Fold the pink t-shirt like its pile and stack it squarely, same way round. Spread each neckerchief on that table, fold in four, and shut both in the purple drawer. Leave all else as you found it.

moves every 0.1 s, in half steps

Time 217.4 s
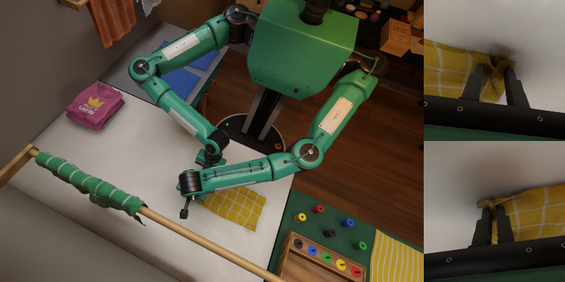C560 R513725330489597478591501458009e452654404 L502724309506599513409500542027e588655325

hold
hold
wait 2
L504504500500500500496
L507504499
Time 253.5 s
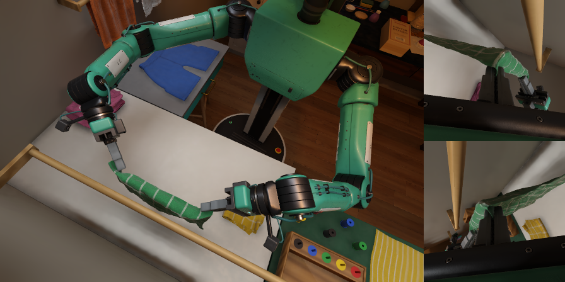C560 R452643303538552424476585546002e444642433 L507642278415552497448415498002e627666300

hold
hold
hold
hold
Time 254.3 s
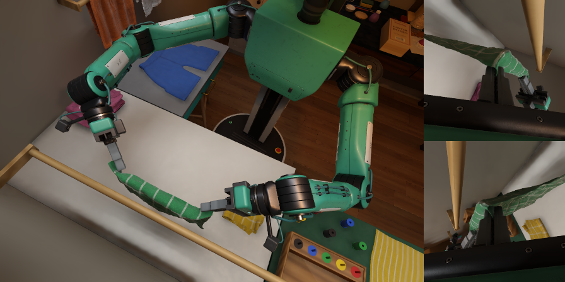C560 R452643303538552424476585546002e444642433 L507642278415552497448415497002e627666300

hold
hold
hold
hold
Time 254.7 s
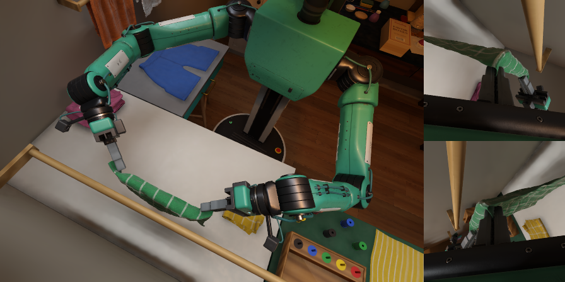C560 R452643303538552424476585546002e444642433 L507642278415552497448415497002e627666300

hold
hold
R505504507 L504506505
R508512511 L508514511
R509518514 L509516516499502502500
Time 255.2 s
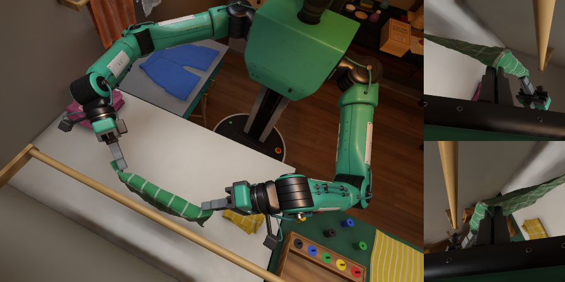C560 R453645304538552423476585546002e443643435 L508644279415552497448415498002e628667301

R509518516 L509516516
R510518519501500498500 L511520517
R511520522 L512522520
R512524524 L512524524
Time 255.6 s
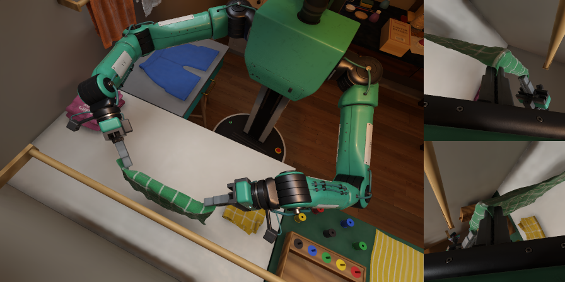C560 R455650308538552424477585547002e443646439 L509648282415552497448415498002e632671302

R514524525 L514524528
R515524531502500501500 L517524532
R520526535 L518526534501500498500e522516505
R521528541502498501500 L520528538
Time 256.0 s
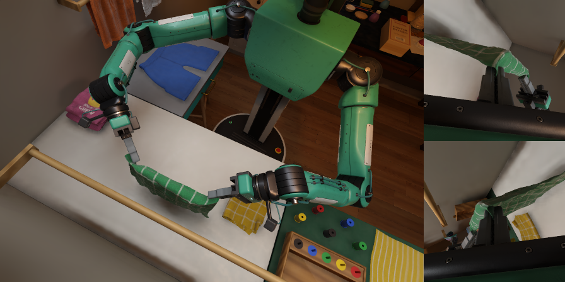C560 R458656314538553424477585547002e442648447 L512654289415552497448415498002e636675304

R522530544504498502500 L522530544500500496500
R523530546504500502500 L524532549
R526532550504500500500 L526532550500500496500
R525534552504500502500 L526534550500502496500
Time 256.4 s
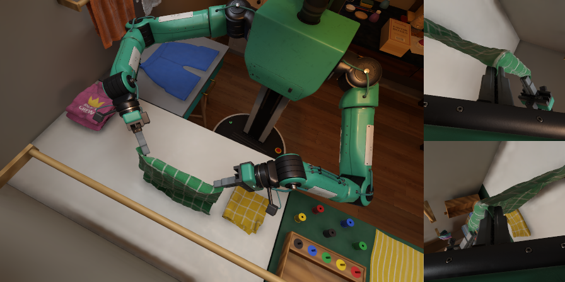C560 R463664326538555426476583550002e441650457 L517662300416555497445416498002e642680306

R524534549505500503500 L524534549500502496500
R523536546 L525536547500500496500
R524538544504500502500 L524536544500500496500
R522538544505500503500 L522536544501500494500
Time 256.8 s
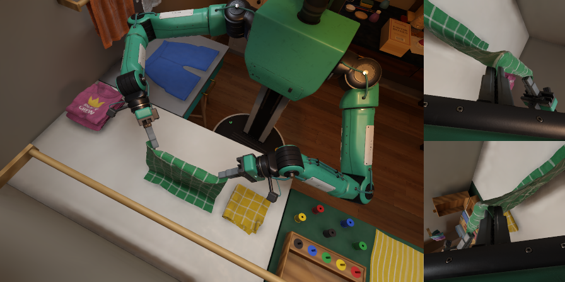C560 R468672336536558427474581552002e441651467 L522671310418558497442418498002e647685309

R522538544505500503500 L522538544501500494500
R520538543505498503500 L522540544500500496500
R520540543505498503500 L522542544500500496500
R522540544505500503500 L522542544501500494500
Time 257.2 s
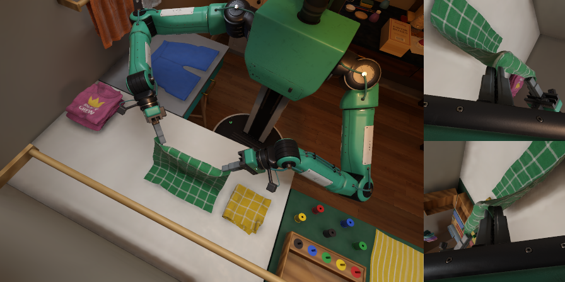C560 R472681345535562430472579555002e441651475 L526680320421561497439421498002e651690312

R523542542505500503500e504496531 L523540542501500494500
R521542541506500501500e504494527 L521542541501500494500
R520542540506500501500 L520542540501500494500
R518544539505500503500 L520542540499500493500
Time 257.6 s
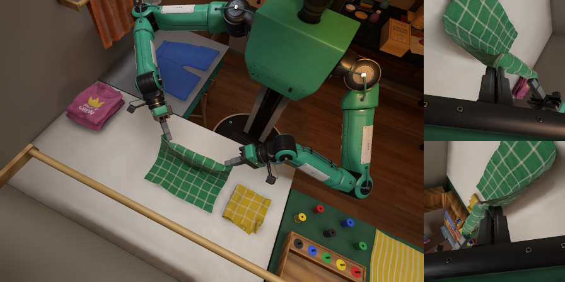C560 R476689353535564432472576558002e442650482 L530688327423564498436423497002e654694316

R520544538505500503500 L520544538499500493500
R519544537507500504500 L520542538501500494500e517516516
R520544535507500504500 L520544538501500494500e515514515
R518542534505500503500 L520544535501500494500
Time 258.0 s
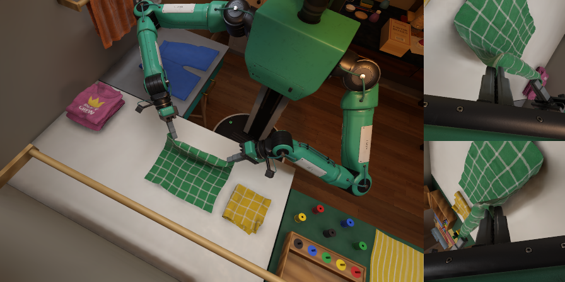C560 R480701362533569435470573562002e444651487 L534700337427568498432427497002e658697320

R518542534505500503500 L517542532501500494500
R516540534505500503500 L517540532498500495500
R515536531505500503500 L516536534498500495500
R515534531505500503500 L517532532500500496500
